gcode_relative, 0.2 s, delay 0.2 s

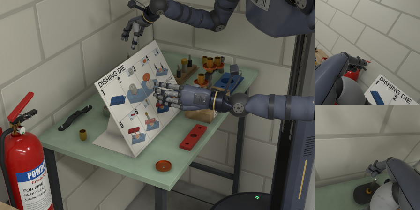R 492 -398 242, 39 6 -92, 14 -99 -1, 84, tips 15 -2 125, 23 98 126, 6 96 125, -10 40 66, -22 39 59. L 476 132 303, 36 -91 -18, -90 -29 -32, 96, tips 15 12 123, 21 -106 124, 4 -106 125, -13 -107 122, -28 -104 102. Base. Camera 865 1328 989, -23 -83 -51, -96 28 -2

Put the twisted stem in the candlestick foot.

T1 G91 G1 X-38.2 Y-20.7 Z-13.9 A0.2 B0.2 C-7.2 S73.9
T1 M100 (thumb) 0.0 1.3 -0.4
T1 M100 (index) 0.0 -2.4 -0.4
T1 M100 (middle) 0.0 -2.2 0.1
